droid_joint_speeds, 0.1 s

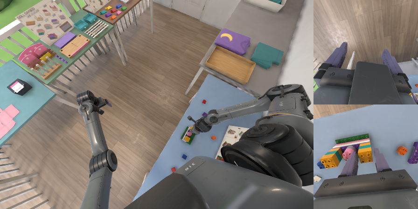R joints 7 72 -79 119 -24 -44 -100, 123 -326 867, 0 0 -100, 41 -91 0, 44. L joints 32 -3 -4 61 -3 -93 8, 607 188 980, 0 0 -100, 0 -100 0, 94. Torso joints 706. Base. Camera 205 -28 1731, 27 -17 -95, -53 -85 0

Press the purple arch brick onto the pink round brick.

[0.00, 0.03, 0.01, 0.05, -0.03, -0.02, 0.03, 0.54, 0.00, 0.00, 0.00, 0.00, 0.00, 0.00, 0.00, 0.00, 0.001, 0.000, 0.000, 0.00]
